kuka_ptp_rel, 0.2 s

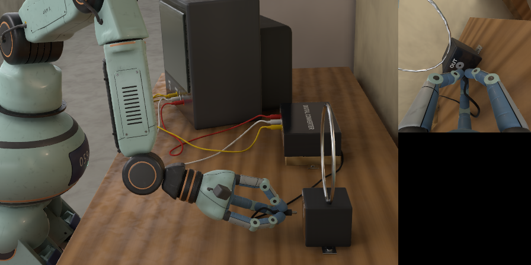R joints 48 56 101 127 65 18, 518 -371 53, 94 0 -33, -33 0 -94, 6, tips 0 -10 146, 8 4 146, -12 7 147. Torso joints 252. Base. Camera 480 -1315 569, -9 93 -35, 100 8 -6

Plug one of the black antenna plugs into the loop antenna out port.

PTP_REL {A1 0.19, A2 -0.03, A3 -0.66, A4 -1.28, A5 -0.34, A6 0.81}
GRIP(6.0)
